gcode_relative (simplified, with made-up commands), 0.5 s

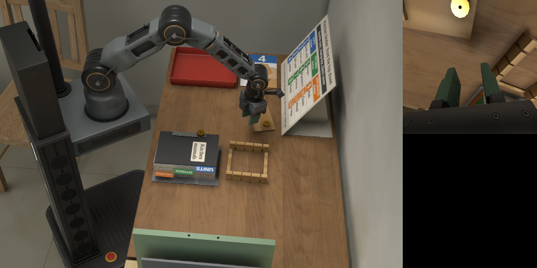R 507 -249 93, -4 4 -100, 0 -100 -4, 34. Base. Camera -314 -1380 1464, 33 60 -73, 88 -48 0

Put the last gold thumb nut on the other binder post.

G91 G1 X72.5 Y-0.9 Z-24.7 A-1.9 B-1.5 C4.1 S34.4
